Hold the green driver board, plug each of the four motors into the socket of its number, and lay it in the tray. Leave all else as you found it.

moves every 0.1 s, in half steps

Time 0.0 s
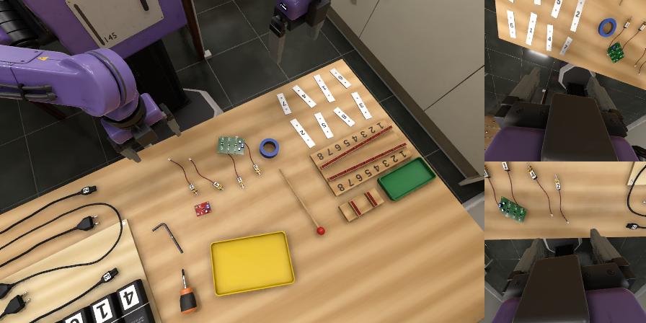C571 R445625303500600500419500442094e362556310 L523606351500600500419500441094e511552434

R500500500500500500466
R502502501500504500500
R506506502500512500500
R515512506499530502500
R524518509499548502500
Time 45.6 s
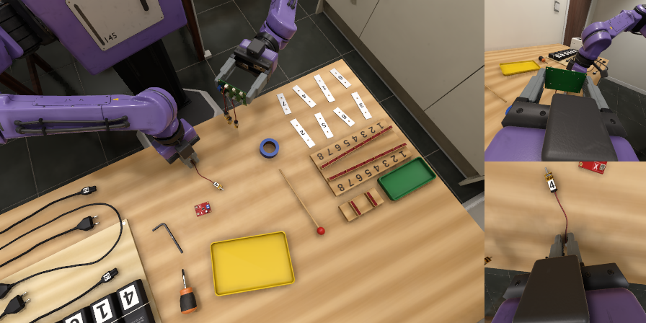C571 R458657303514598485427500431012e371577299 L488618331446500416416500554074e529604460

R501516503500498500500
R499510502
hold
hold
hold
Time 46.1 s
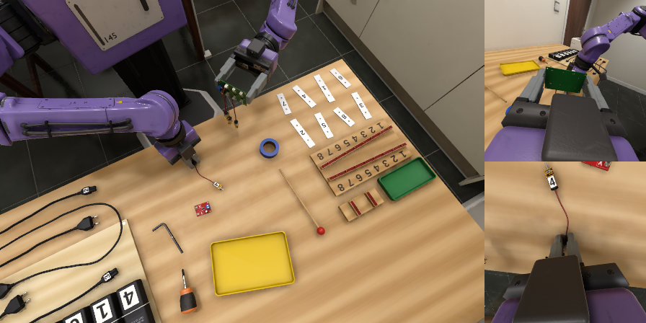C571 R458659303514598485428500431012e372578299 L488618331446500416416500554074e529604460

R500500500500500500488
hold
hold
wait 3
R503486497
R505470493
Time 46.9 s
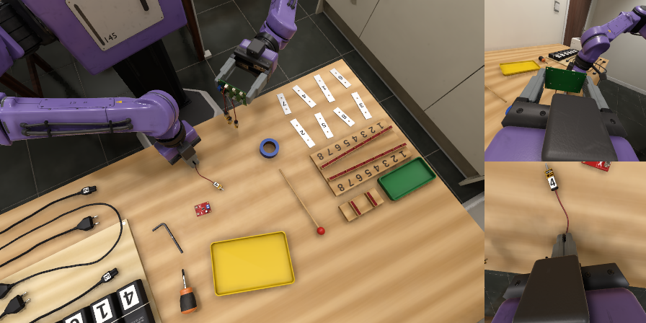C571 R458658303514598485428500431005e372578299 L488618331446500416416500554074e529604460

R511438489
R515410484
R522386481
R525374479500504500500
R530372488500518500500
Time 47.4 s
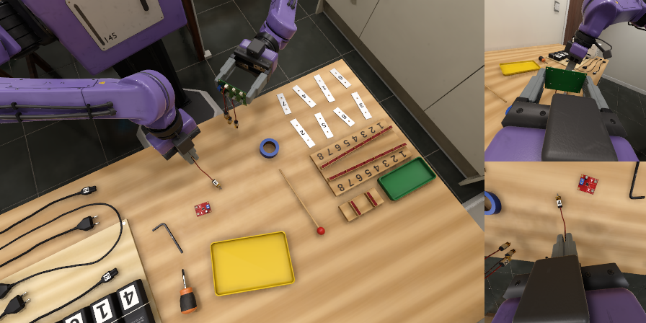C571 R462638299514598485427500432005e371570302 L488618331446500416416500554074e529604460

R537376499500536500500
R541398515500552500500
R541422526500564500500
R538446536498570499500
R535462537498572499500
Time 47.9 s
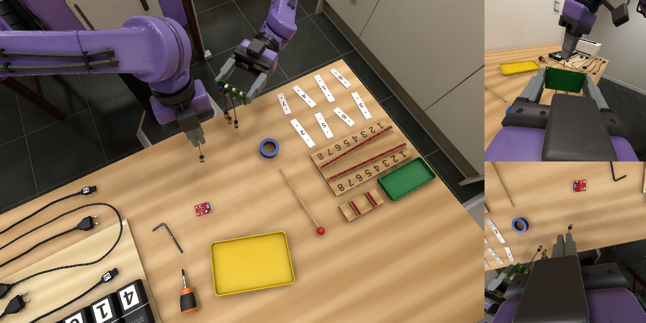C571 R470619303507598480406500467005e381561310 L488618331446500416416500554074e529604460

R534474540498572499500
R533480542500572500500
R533484544500572500500
R530484545498570499500
R531486548498570499500
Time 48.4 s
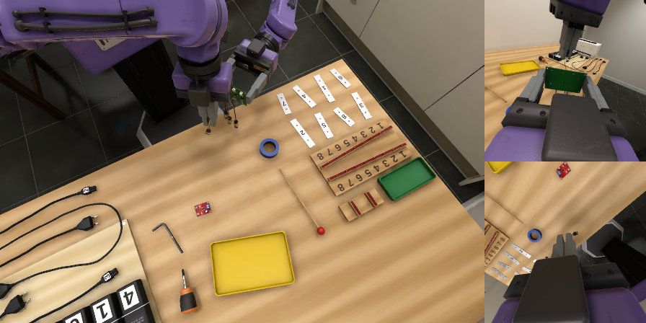C571 R477615312496598479402500519005e395559320 L488618331446500416416500554074e529604460

R534486551498568499500
R537494555500558500500
R538500557500542500500
R531506548500524500500
R521506536
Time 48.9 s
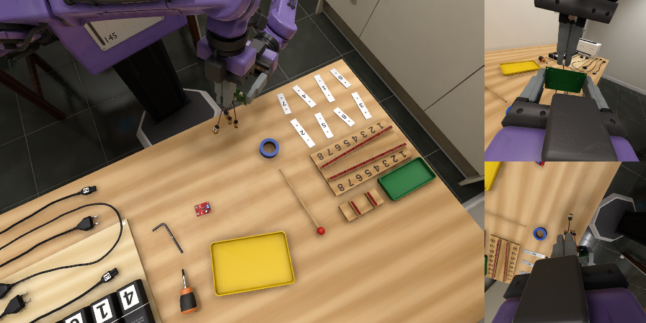C571 R485614323488598481414500552005e407561330 L488618331446500416416500554074e529604460

hold
hold
R499500502
hold
hold
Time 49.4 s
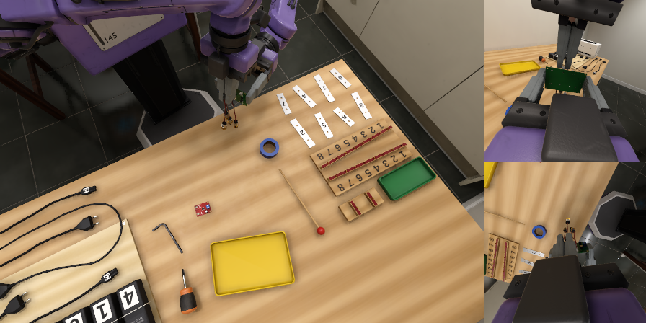C571 R486614325488598481415500552005e408562331 L488618331446500416416500554074e529604460

hold
hold
hold
hold
hold
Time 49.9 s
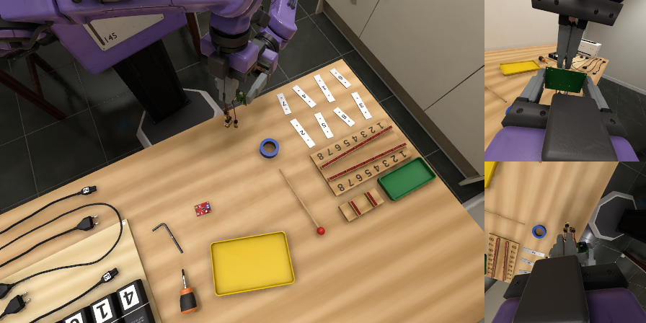C571 R486614325488598481415500552005e408562331 L488618331446500416416500554074e529604460

hold
hold
hold
R502500501500502500500
hold
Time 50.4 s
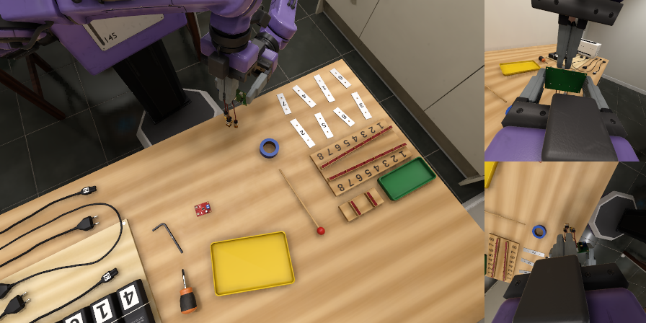C571 R486614325488598481415500552005e408562331 L488618331446500416416500554074e529604460

R503500503498502499500
R504500506
R505500508
R505500510
R506500513
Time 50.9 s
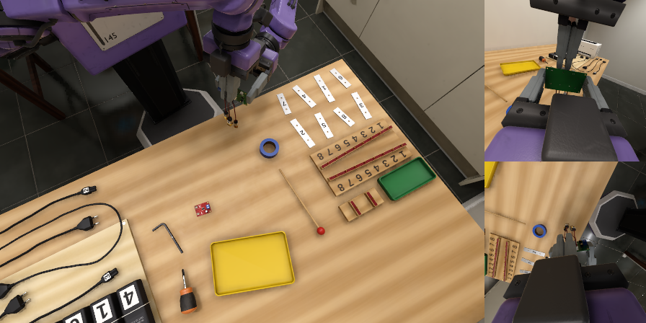C571 R487614326488597480415500553005e409562332 L488618331447500415415500553074e529604460

R508500514
R509500516
R510500519
R509500516503500499500
R506500513
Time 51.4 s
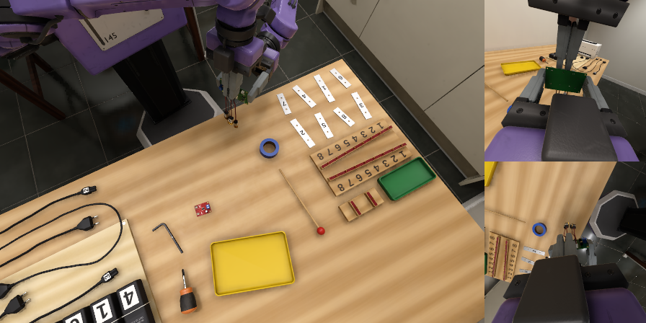C571 R488614328488597479415501553005e411562334 L489618332447499415415500553074e528604461

R499500504
R495500496
R494500493
R494500493
R496500494
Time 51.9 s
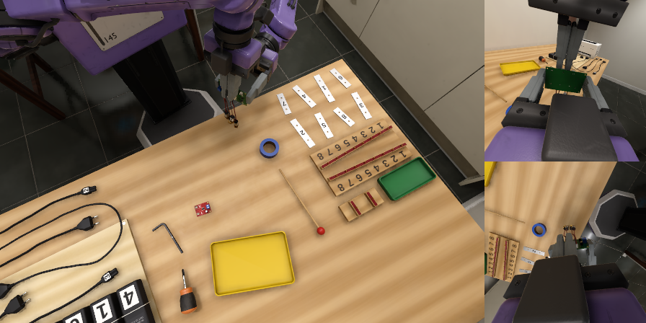C571 R487614327488597481415500553005e410562333 L488618331446500416416500554074e529604460

hold
hold
hold
R502500505
R507500511
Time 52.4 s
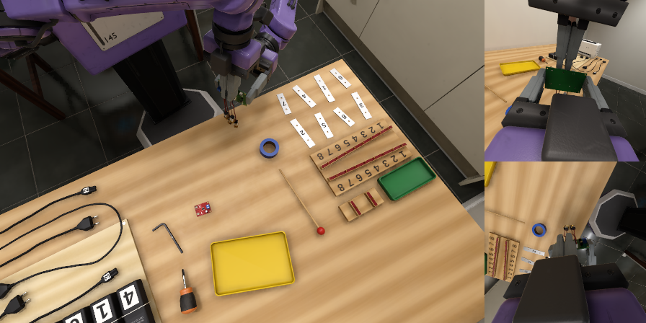C571 R487614327488597481415500553005e409562332 L488618331446500416416500554074e529604459

R511500517
R513500522
hold
hold
R499500504
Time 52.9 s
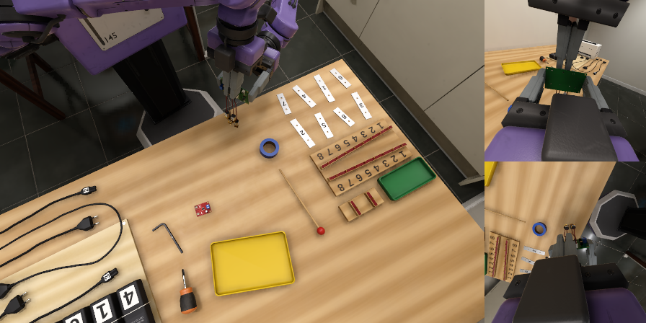C571 R488614328488597479416501554005e411563335 L489618332447499415415500553074e528604461

R493500495
R490500492
R493500491
hold
hold
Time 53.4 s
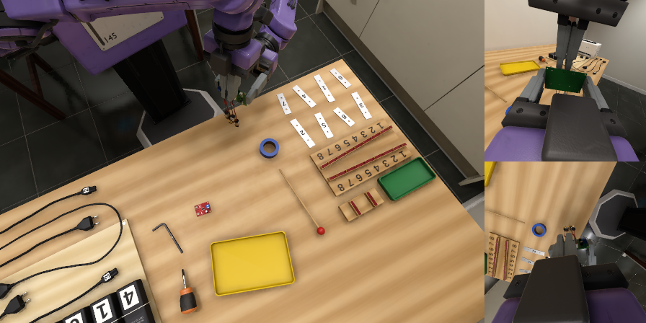C571 R487614327489598481415500553005e409562332 L488618331446500416416500554074e529604460

hold
hold
hold
hold
hold
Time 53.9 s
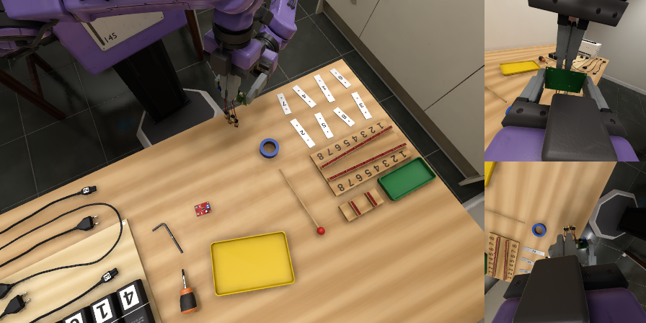C571 R487614327488598481415500553005e409562332 L488618331446500416416500554074e529604459

hold
R498500499500500500510
R498500499500500500507
hold
R500500500
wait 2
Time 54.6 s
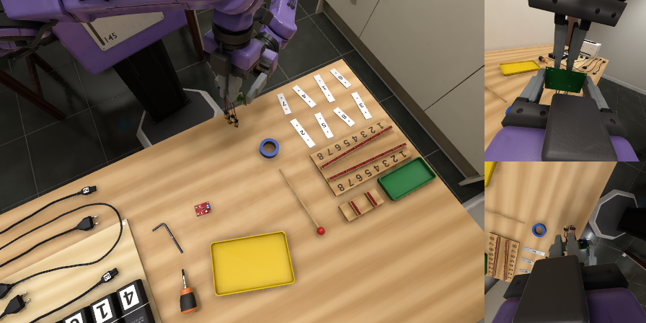C571 R487614326488598481415500553012e409562332 L488618331446500416416500554074e529604460

hold
hold
R499498502500500500488
hold
hold
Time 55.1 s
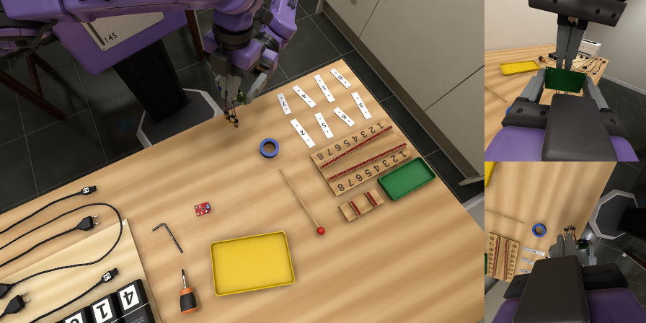C571 R487614327488598481415500553005e409562332 L488618331446500416416500554074e529604460

hold
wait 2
R501500503
R504500506
R507500511
R510500514
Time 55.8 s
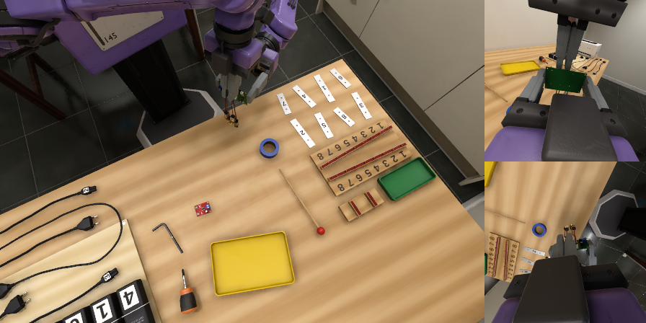C571 R487614327488597480415500553005e410562333 L489618332447500415415500553074e528604460

R508500514
R505500510
R499500504
R495500496
R494500493
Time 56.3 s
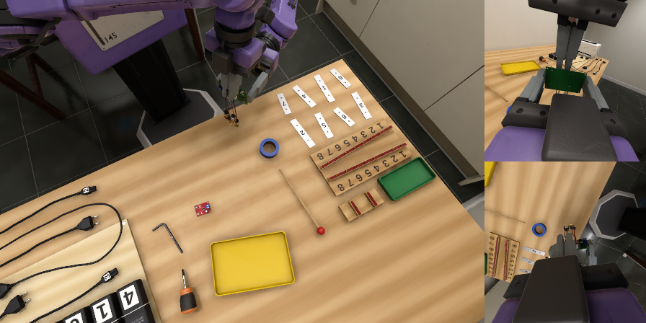C571 R487614327488597481415500553005e410562333 L488618332447500415415500553074e528604460

R494500493
hold
R497498497
hold
hold
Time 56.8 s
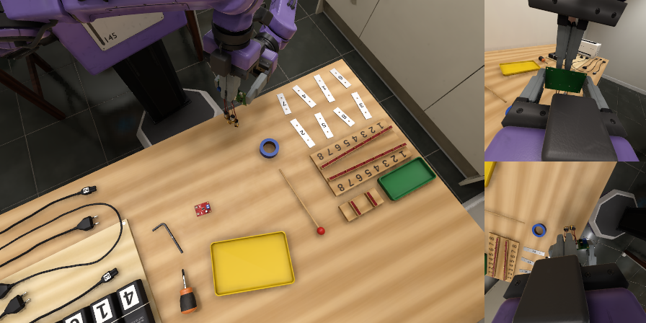C571 R487614326488598481415500553005e409562332 L488618331446500416416500554074e529604459

hold
hold
hold
R498500499500500500510
R498500499500500500507
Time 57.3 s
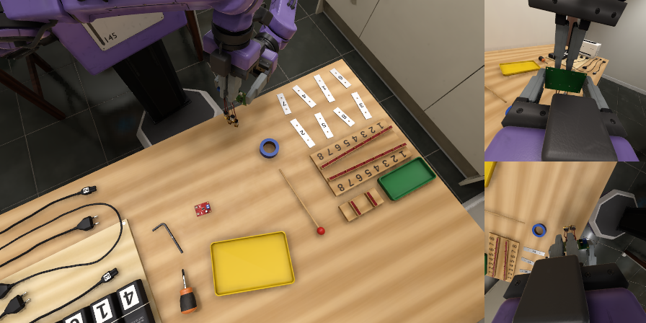C571 R487614326489598481415500553015e409562332 L488618331446500416416500554074e529604459

hold
R500500500
R500498500
R499492497
R495488492
R483486472503500497500
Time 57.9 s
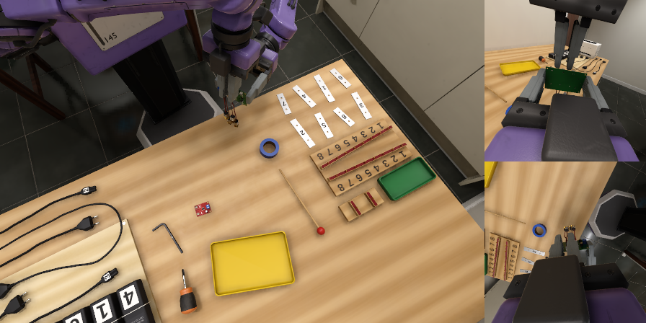C571 R486613326488598481415500553012e409562332 L488618331446500416416500554074e529604460

R470488455511500493500 L500500500501500503500
R467496456527500485500 L498500499507500511500
R474506471544500474500 L498500499515500523500
R485512490555500467500 L498498499529500547500
R493514502558500464500 L500498500544500570500
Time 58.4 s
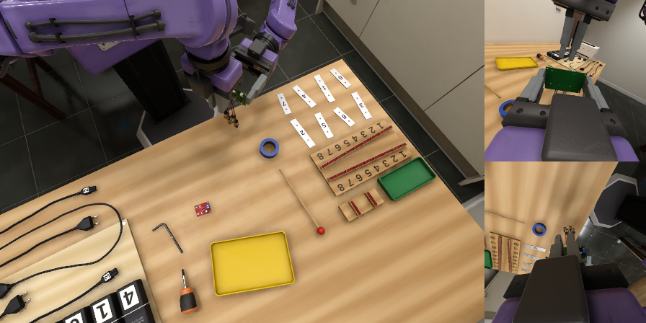C571 R481613319501600502415500553012e397564317 L488618331447500416416486553074e529604460

R497512507558500464500 L500498500555500587500
R499510508558500464500 L500500500560500595500
R498508510560500465500 L500500500563500600500
R498506510560500465500 L498500499564500603500e503496499
R498506510558500466500 L500500500561500600500
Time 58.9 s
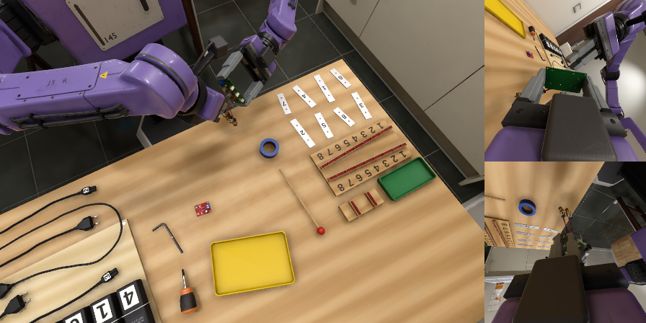C571 R481615321526586543415500553012e383579302 L488618331447500415451418531074e529601459

R497504507552500468500 L500500500557500592500
R498502506539500476500 L500500500545500573500
R499500502528500483500 L500498500530500550500
R499500502 L499500502515500527500
hold
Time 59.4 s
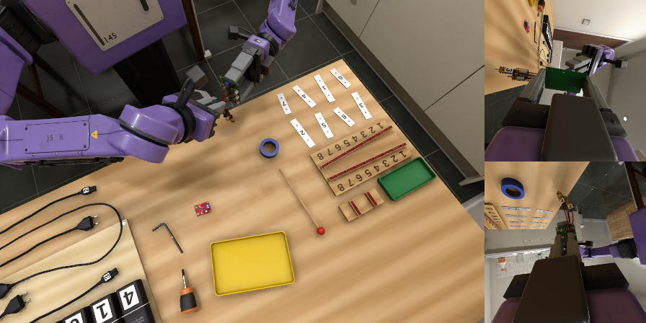C571 R480616322539566564415500552012e376592296 L488618331447500415498400501074e529600459

L499500502503500503500
L500498500
hold
hold
L500500500
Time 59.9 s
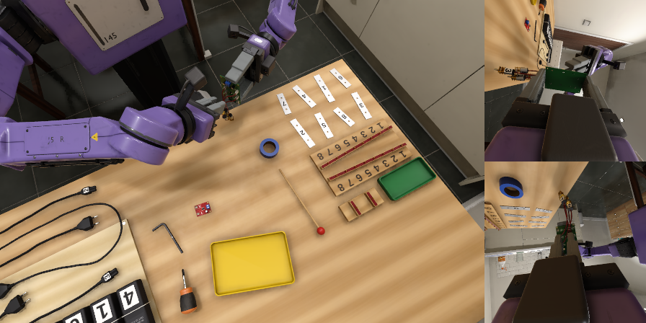C571 R480616322540565565415500552012e376592296 L488618331447500415500400500074e529600459

hold
hold
hold
hold
hold
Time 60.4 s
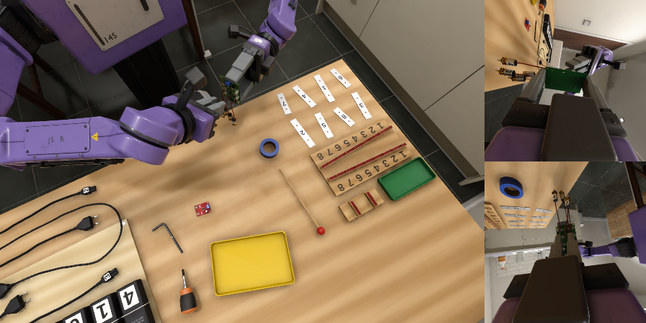C571 R480616322539565565415500552012e376592296 L488618331447500415500400500074e529600459

hold
hold
hold
hold
hold
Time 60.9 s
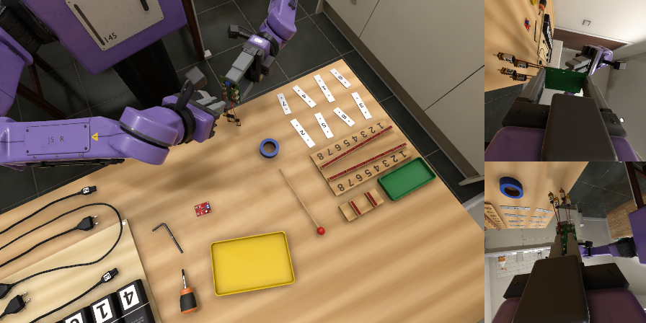C571 R480616322539565565415500552012e376592296 L488618331447500415500400500074e529600459

hold
hold
hold
hold
hold
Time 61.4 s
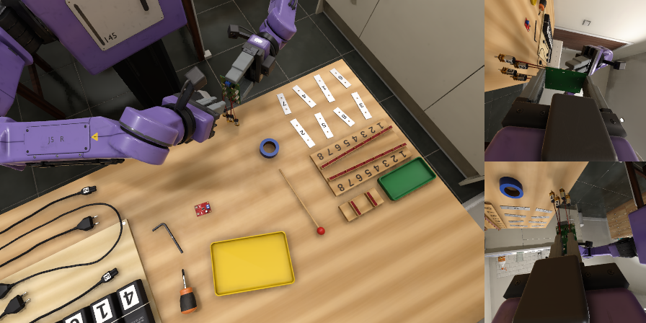C571 R480616322539565565415500552012e376592296 L488618331447500415500400500074e529600459

hold
hold
hold
R500498500500500500540
R500498500500500500540
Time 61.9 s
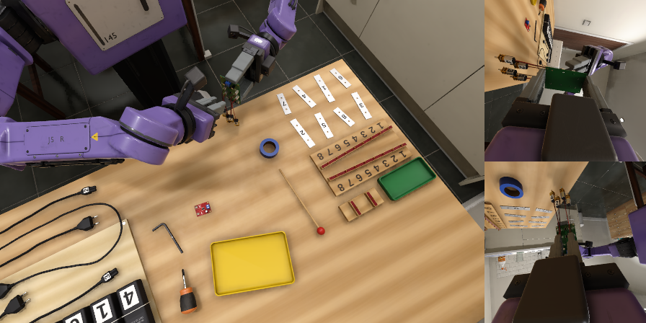C571 R480616322539565565415500552027e376592296 L488618331447500415500400500074e529600459

R500500500500500500540
R500500500500500500520
hold
hold
R500500504
